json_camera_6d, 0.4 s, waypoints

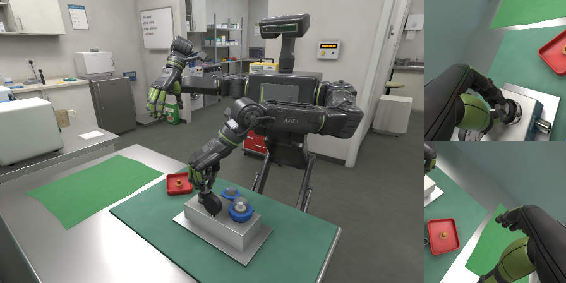R -144 -106 788, 2 92 39, -52 35 -78, 96, tips 15 -12 123, 21 106 124, 4 106 125, -13 107 122, -28 104 102. L -19 116 623, 2 92 39, 99 -9 14, 4, tips 15 -35 125, 24 -53 125, 7 -56 126, -10 -41 61, -21 -40 55. Camera 1289, -2 -92 -39
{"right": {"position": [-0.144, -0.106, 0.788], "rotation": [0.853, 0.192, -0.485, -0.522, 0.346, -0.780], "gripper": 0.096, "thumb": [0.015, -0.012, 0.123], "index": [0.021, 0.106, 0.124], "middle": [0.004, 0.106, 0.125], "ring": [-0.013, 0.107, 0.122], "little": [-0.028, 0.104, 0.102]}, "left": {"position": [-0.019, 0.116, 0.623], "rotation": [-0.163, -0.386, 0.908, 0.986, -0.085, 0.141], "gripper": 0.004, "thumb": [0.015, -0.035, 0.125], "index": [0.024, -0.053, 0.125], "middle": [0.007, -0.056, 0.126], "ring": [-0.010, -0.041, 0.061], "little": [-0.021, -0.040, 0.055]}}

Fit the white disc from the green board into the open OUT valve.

{"right": {"position": [-0.144, -0.106, 0.788], "rotation": [0.853, 0.193, -0.485, -0.522, 0.345, -0.780], "gripper": 0.096, "thumb": [0.015, -0.012, 0.123], "index": [0.021, 0.106, 0.124], "middle": [0.004, 0.106, 0.125], "ring": [-0.013, 0.107, 0.122], "little": [-0.028, 0.104, 0.102]}, "left": {"position": [-0.019, 0.120, 0.625], "rotation": [-0.163, -0.386, 0.908, 0.986, -0.085, 0.142], "gripper": 0.005, "thumb": [0.015, -0.034, 0.125], "index": [0.024, -0.054, 0.125], "middle": [0.007, -0.057, 0.126], "ring": [-0.010, -0.041, 0.061], "little": [-0.021, -0.040, 0.055]}}
